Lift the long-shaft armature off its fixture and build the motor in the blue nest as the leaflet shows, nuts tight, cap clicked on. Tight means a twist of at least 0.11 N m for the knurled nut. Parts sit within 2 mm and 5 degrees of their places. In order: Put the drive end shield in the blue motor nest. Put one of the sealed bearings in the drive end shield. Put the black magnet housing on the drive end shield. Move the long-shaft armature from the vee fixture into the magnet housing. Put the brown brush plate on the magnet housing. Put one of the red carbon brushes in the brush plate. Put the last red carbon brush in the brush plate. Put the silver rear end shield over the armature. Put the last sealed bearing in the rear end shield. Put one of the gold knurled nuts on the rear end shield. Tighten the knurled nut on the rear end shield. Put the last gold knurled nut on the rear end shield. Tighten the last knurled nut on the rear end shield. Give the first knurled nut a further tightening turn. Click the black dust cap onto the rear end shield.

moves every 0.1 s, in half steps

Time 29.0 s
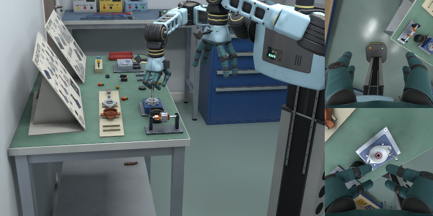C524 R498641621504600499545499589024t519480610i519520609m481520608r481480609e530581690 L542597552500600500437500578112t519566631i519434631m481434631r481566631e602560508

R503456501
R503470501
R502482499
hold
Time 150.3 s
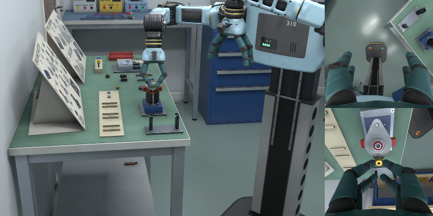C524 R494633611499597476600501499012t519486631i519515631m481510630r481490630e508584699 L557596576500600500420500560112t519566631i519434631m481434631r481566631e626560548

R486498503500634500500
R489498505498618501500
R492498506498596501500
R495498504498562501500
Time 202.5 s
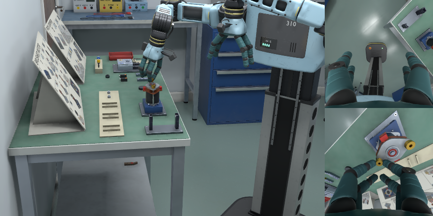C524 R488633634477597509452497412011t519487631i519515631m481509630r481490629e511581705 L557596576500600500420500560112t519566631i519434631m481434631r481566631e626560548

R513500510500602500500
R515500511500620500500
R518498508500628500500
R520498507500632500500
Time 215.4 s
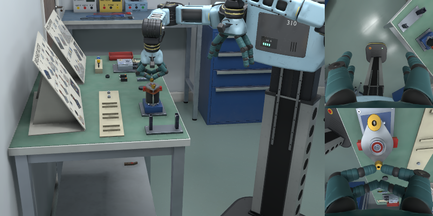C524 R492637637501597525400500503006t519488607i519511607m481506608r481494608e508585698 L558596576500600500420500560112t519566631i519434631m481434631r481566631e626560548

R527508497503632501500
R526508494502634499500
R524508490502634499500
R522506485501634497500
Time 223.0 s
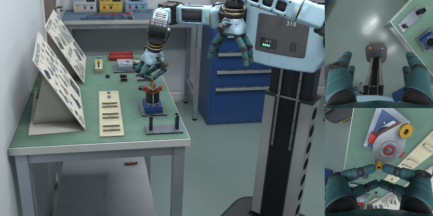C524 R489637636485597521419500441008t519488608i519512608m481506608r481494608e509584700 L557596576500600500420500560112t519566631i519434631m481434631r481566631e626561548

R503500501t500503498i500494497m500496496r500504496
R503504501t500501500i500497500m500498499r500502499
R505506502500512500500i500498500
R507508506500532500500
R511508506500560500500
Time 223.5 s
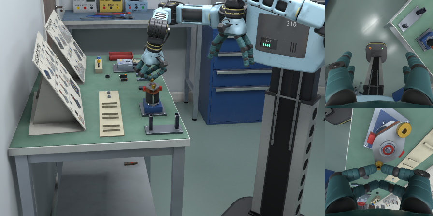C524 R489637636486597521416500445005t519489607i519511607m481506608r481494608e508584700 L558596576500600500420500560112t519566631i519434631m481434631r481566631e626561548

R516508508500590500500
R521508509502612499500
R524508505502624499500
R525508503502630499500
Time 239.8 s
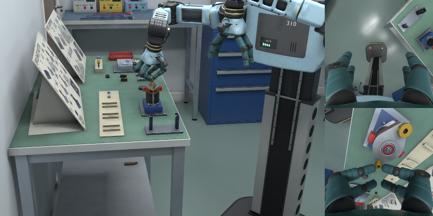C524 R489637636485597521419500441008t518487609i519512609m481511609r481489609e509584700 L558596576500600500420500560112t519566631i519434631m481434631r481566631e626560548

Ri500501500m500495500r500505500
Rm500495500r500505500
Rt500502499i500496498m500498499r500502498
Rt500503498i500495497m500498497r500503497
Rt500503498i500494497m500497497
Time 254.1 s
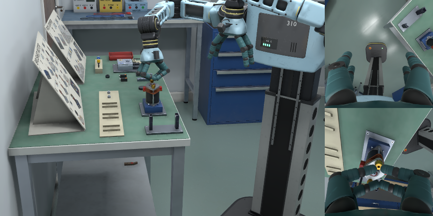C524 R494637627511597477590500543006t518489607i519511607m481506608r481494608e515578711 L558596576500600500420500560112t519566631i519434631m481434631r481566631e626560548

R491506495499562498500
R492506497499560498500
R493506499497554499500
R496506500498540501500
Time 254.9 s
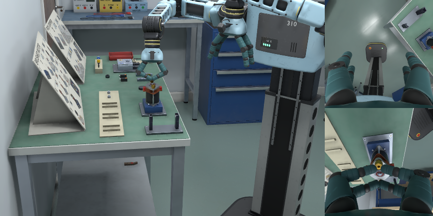C524 R492637626500597474600500503006t518489607i519511607m481506608r481494608e516577713 L558596576500600500420500560112t519566631i519434631m481434631r481566631e626560548

hold
R498506501499514498500
R496506500499526498500
R496506500499526498500
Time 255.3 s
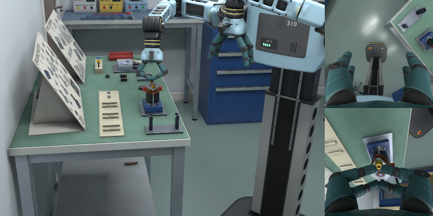C524 R492637626499597474600500495006t518489607i519511607m481506608r481494608e516577713 L558596576500600500420500560112t519566631i519434631m481434631r481566631e626560548

hold
hold
R501506497498504501500
hold
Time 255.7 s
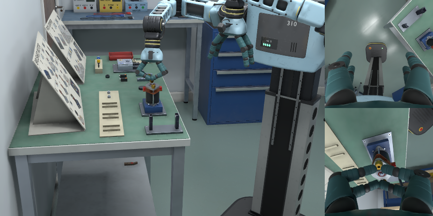C524 R491637626498597474599500490006t518489607i519511607m481506608r481494608e516577713 L558596576500600500420500560112t519566631i519434631m481434631r481566631e626560548

hold
Rt500502499i500497501
Ri500498501m500498499r500502499
R502504499t500501500i500499501m500499500r500501500
R502500499t500499500i500501500m500501500r500499500
R502494499t500496500i500503500m500503500r500497500
R502486499t500494500i500506500m500505499r500495499
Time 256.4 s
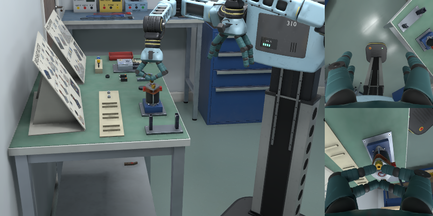C524 R491637626498597474599500490008t518488607i519512607m481508608r481493609e516576713 L557596576500600500420500560112t519566631i519434631m481434631r481566631e626560548

R502478499t500492501i500511501m500512500r500488500
R504474500i500507501
R504478500m500508501
R504484500t500499501i500500501
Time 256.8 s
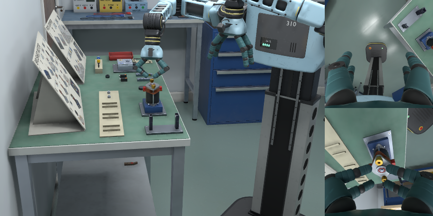C524 R491634626497596474599500490024t518480608i519520608m481518609r481482609e517576713 L557596576500600500420500560112t519566631i519434631m481434631r481566631e626560548

R502490499r500498500
hold
Rm500501500
hold
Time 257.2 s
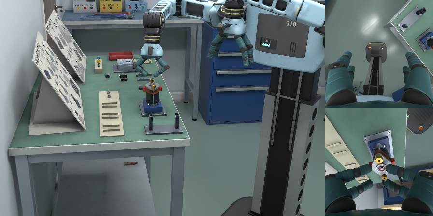C524 R491633626497596474599500490024t518480609i519520609m481519609r481480609e517576713 L557596576500600500420500560112t519566631i519434631m481434631r481566631e626560548

hold
hold
R503482501500496500500t500501499i500498499m500498499r500502499
R503468501500486500500t500505497i500493496m500492496r500507496
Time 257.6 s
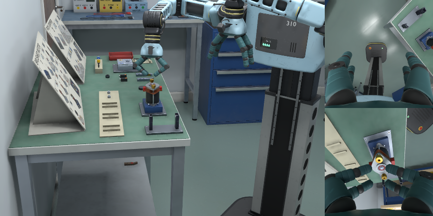C524 R491632626498596474600500491022t518481608i519519608m481519609r481481608e517576713 L557596576500600500420500560112t519566631i519434631m481434631r481566631e626560548

R501466497500450500500t500502499i500497499m500497499r500503499
R500474494500414500500t500505498i500492496m500492496r500508496
R498486490500384500500t500500501i500499501m500499501r500501501
R497494488500368500500t500504499i500494498m500494498r500506498
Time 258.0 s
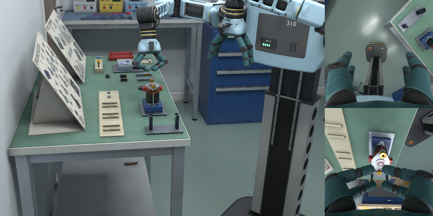C524 R491628625509597476594500534013t518484607i519513606m481513606r481487606e515578711 L557596576500600500420500560112t519566631i519434631m481434631r481566631e626560548

R497498488500362500500t500499502i500503503m500503503r500497503
R499498487498360501500t500499502
R500498489498360501500
R502498488498360501500e466530423
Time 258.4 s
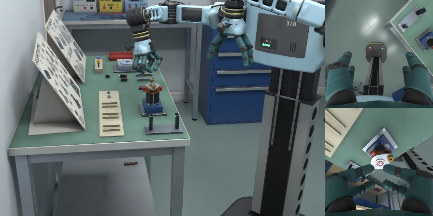C524 R490628624524596488546500589015t518484609i519515608m481515609r481484608e509584701 L557596576500600500420500560112t519566631i519434631m481434631r481566631e626560548

R501498487500360500500e471530419
R501498487501360502500e474520422
R501498487501360502500e479520424
R502498488501360502500
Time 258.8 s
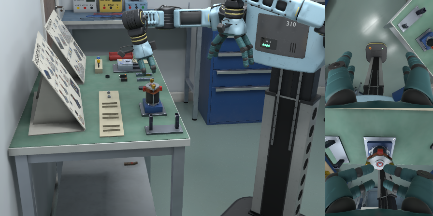C524 R490628622525596507473500596016t518484609i519516609m481516609r481484609e505587690 L557596576500600500420500560112t519566631i519434631m481434631r481566631e626560548

R504498488500360500500e487506438
R504498488500360500500e490488454
R504498488500360500500e492478464
R502498490500360500500e494472474
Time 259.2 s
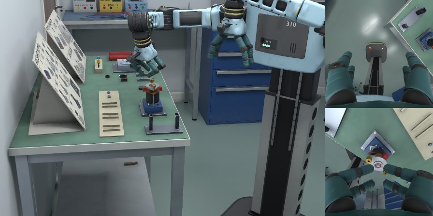C524 R490628620514597522415500552016t518484609i519516609m481516609r481484609e503587682 L557597576500600500420500560112t519566631i519434631m481434631r481566631e626560548

R502498490500362500500
R502498490500362500500
R502498490500360500500
R503498492500360500500
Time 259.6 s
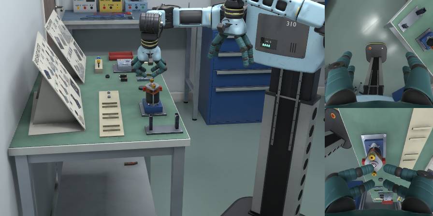C524 R489628619495597525402500480016t518484609i519516609m481516609r481484609e503584680 L557596576500600500420500560112t519566631i519434631m481434631r481566631e626560548

R503498492500360500500
R503498492501362502500
R504502494501364502500
R502508495500374500500
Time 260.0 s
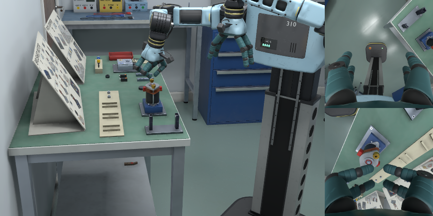C524 R489628617479597515441500419016t518484609i519516609m481516609r481484609e503584684 L557596576500600500420500560112t519566631i519434631m481434631r481566631e626560548

R503516497500406500500
R503524497500444500500
R504522498500474500500
R502518499
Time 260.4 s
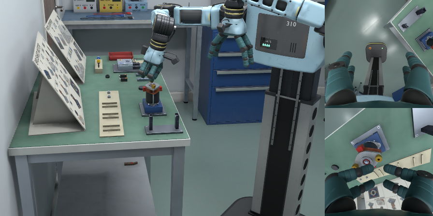C524 R489632617475597508470500405016t518484609i519516609m481516609r481484609e504584689 L557596576500600500420500560112t519566631i519434631m481434631r481566631e626560548

hold
hold
hold
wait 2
R503508501
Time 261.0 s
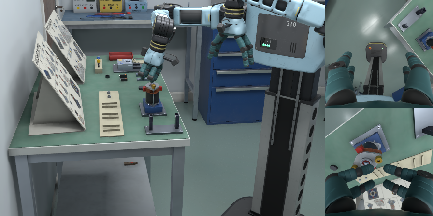C524 R489633617475597508470500405016t518484609i519516609m481516609r481484609e505584689 L557596576500600500420500560112t519566631i519434631m481434631r481566631e626560548

R503516501
R503522501
R503520501
R504516500
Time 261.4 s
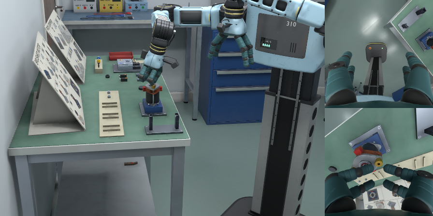C524 R489636617475597508470500405016t518484609i519516609m481516609r481484609e505585689 L557596576500600500420500560112t519566631i519434631m481434631r481566631e626560548

R504510500
hold
hold
hold
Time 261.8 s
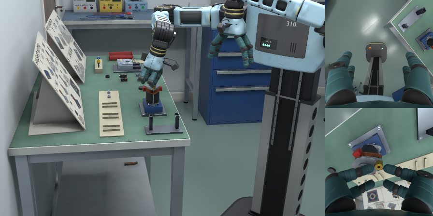C524 R489637617475597508470500405016t518484609i519516609m481516609r481484609e505585689 L557596576500600500420500560112t519566631i519434631m481434631r481566631e626560548

hold
Rt500505500i500495500m500495500r500505500
hold
Rt500505500m500495500
Rt500499500i500501500m500495500r500505500
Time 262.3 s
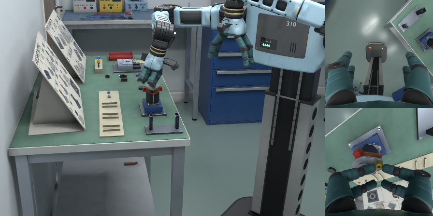C524 R489637617475597508470500405009t518488609i519513609m481511609r481488609e505585689 L557596576500600500420500560112t519566631i519434631m481434631r481566631e626560548

Rt500499500m500495500r500505500
hold
Rm500495500r500505500
Rt500502499i500497499m500498499r500502499
Rt500503498i500495498m500497498r500503498
Rt500504498m500497497r500503497
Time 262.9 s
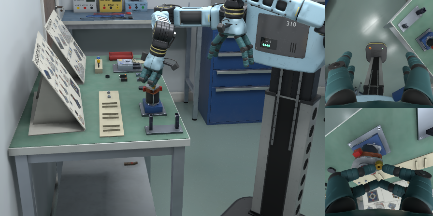C524 R489637617475597508470500405008t518488608i519512608m481506609r481493609e505585689 L557596576500600500420500560112t519566631i519434631m481434631r481566631e626560548

R503500501i500496498
R503504501
R503508501m500497498
R500508500
R501510502500508500500
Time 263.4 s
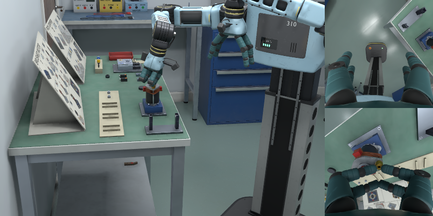C524 R489637617476597507470500405006t518489607i519512607m481506608r481494608e505585689 L558596576500600500420500560112t519566631i519434631m481434631r481566631e626560548

R502508506501524502500
R504508509501548502500
R505508513501574502500
R511508515500594500500
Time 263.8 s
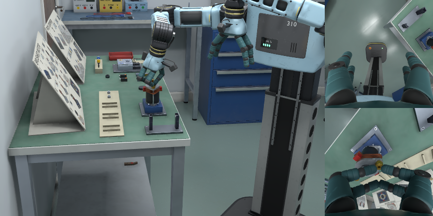C524 R489637618478597513447499415006t518489607i519512607m481506608r481494608e504586688 L558596576500600500420500560112t519566631i519434631m481434631r481566631e626560548

R513508516502606499500e494504470
R514508514503612501500e495504472
R518508512503614501500e496504474
R519506509503614501500e497504482
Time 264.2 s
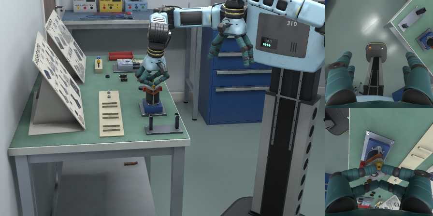C524 R492637620490597523409500459006t518489607i519512607m481506608r481494608e504586684 L558596576500600500420500560112t519566631i519434631m481434631r481566631e626560548

R520506507503614501500
R521506504503614501500
R522506502502614499500
R521508498502614499500
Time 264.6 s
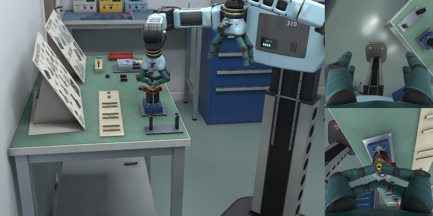C524 R495637621504597524402500517006t518489607i519511607m481506608r481494608e503587683 L558596576500600500420500560112t519566631i519434631m481434631r481566631e626560548

R520506496502614499500
R521506493502614499500
R518506491504614498500
R517506489503614497500
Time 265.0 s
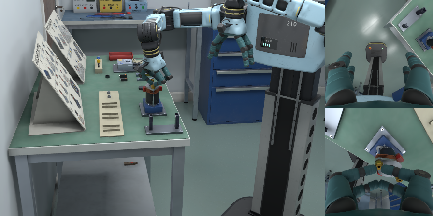C524 R498637619518597518429500570006t518489607i519511607m481506608r481494608e504587684 L558596576500600500420500560112t519566631i519434631m481434631r481566631e626560548

R514506486501614497500
R511506485501612497500
R510506483501612497500
R506506482501614497500
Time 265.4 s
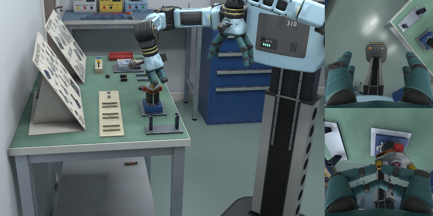C524 R499637616525597505480500598006t518489607i519511607m481506608r481494608e504587687 L558596576500600500420500560112t519566631i519434631m481434631r481566631e626560548

R503506481501614497500
R502506484501606497500
R501506487501592497500
R499506487499580498500
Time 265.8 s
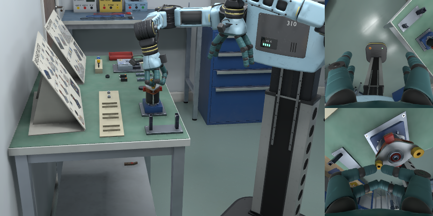C524 R499637613524597491534500594006t518489607i519511607m481506608r481494608e505587692 L558596576500600500420500560112t519566631i519434631m481434631r481566631e626560548

R498508490499572498500
R496508491499568498500
R497508493499566498500
R495508493499564498500
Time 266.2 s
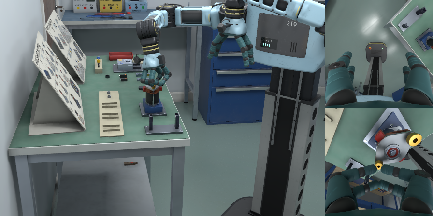C524 R498637611519597483564501576006t518489607i519511607m481506608r481494608e506586695 L558596576500600500420500560112t519566631i519434631m481434631r481566631e626560548

R495506493499564498500
R496506495499556498500
R497506497499540498500
R499508498499524498500
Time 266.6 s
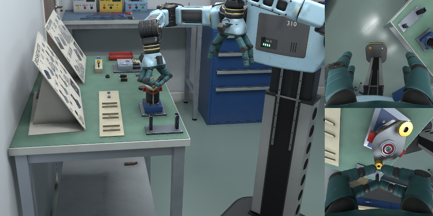C524 R497637610514597479583501556006t518489608i519511606m481506608r481494608e507585697 L558596576500600500420500560112t519566631i519434631m481434631r481566631e626560548

hold
hold
hold
hold
R500508500499514498500
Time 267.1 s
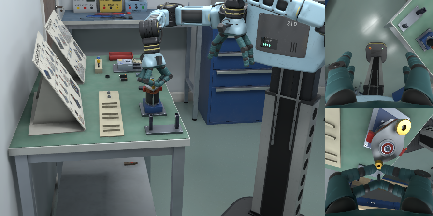C524 R497637610513597478584500554006t518489608i519511607m481506608r481494608e507585697 L558596576500600500420500560112t519566631i519434631m481434631r481566631e626560548

R498508501499526498500
R498508501499526498500
hold
hold
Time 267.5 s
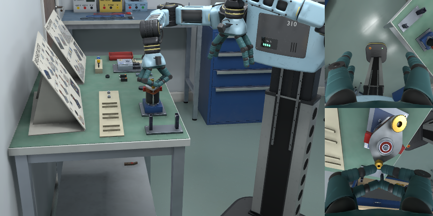C524 R497637610511597477590500544006t518489607i519511607m481506608r481494608e507585697 L558596576500600500420500560112t519566631i519434631m481434631r481566631e626560548

R502506504
hold
hold
R502504504t500501500i500499500m500499499r500501499
R502500504t500500499i500500499m500501500r500501500
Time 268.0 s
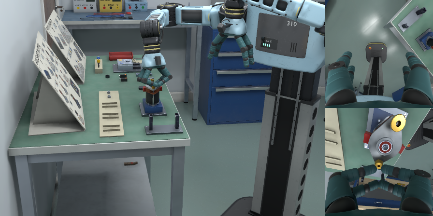C524 R497637610511597477590500543006t518489607i519511607m481506608r481493608e507585697 L558596576500600500420500560112t519566631i519434631m481434631r481566631e626560548

R502494504t500498500i500502500m500502500r500498500
R502486504t500495500i500505500m500504500r500496500
R503480503t500490501i500510501m500512500r500488500
R504476500t500493501i500507501r500488500
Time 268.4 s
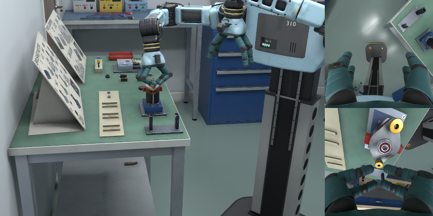C524 R496636610511597477590500543019t518482607i519517607m481513609r481487608e508585698 L557596576500600500420500560112t519566631i519434631m481434631r481566631e626560548

R504478498t500496502i500504502r500491501
R504482498
Rm500502500
Rr500499500
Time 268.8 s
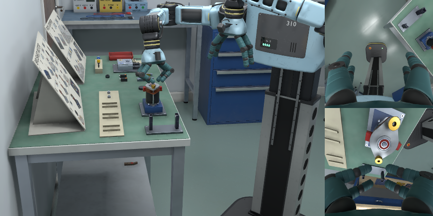C524 R496633610511597477590500543023t518480609i519520609m481519609r481481609e507584698 L557596576500600500420500560112t519566631i519434631m481434631r481566631e626560548

hold
hold
R503506501t500502499i500498499m500498499r500502499
R503516503t500505497i500492496m500493496r500508496
R502520504t500502499i500497499m500497499r500503499
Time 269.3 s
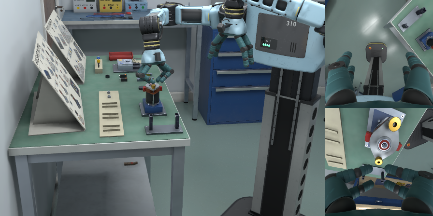C524 R496635610511597477590500543017t518483608i519516607m481516607r481484607e507585698 L557596576500600500420500560112t519566631i519434631m481434631r481566631e626560548

R503520503t500505497i500492496m500492496r500508496
R503514501t500501501i500499501m500499501r500501501
R503510501t500504499i500494498m500495498r500506498
Rt500498502i500504503m500504503r500496503
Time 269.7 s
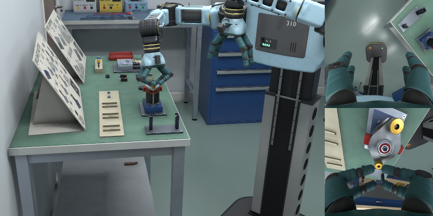C524 R496637610511597477590500543010t518486607i519512606m481513606r481488606e508585698 L557596576500600500420500560112t519566631i519434631m481434631r481566631e626560548

Rt500498502
Rm500504503
hold
hold
Rt500505500i500495500m500495500r500505500
